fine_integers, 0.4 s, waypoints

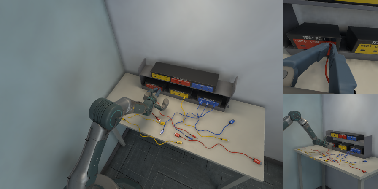R 821 -99 70, 95 -4 -31, -11 -97 -21, 7. Base. Camera 128 -377 945, 54 34 -77, 38 -91 -13
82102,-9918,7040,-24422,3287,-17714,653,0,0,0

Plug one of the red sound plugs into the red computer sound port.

81991,-9929,6857,-24376,3132,-17778,2153,8,9,-1
